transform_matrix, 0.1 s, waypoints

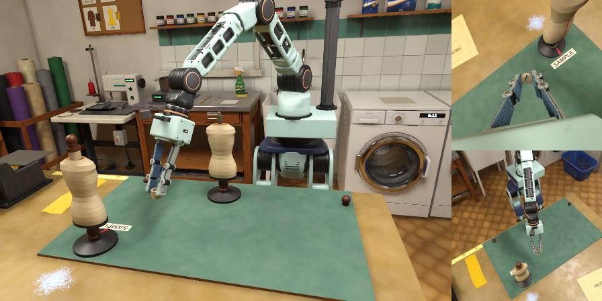R 667 -312 153, 44 -19 -87, -41 -91 0, 25. Base. Camera 1316 48 517, -90 -24 -36, -24 97 -5
matrix: 0.799 -0.406 0.444 0.667 -0.357 -0.914 -0.194 -0.312 0.484 -0.003 -0.875 0.153; gripper: 0.025
base: 0.000 0.000 0.000

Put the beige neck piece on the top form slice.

matrix: 0.738 -0.551 0.389 0.620 -0.485 -0.834 -0.263 -0.293 0.469 0.006 -0.883 0.192; gripper: 0.016
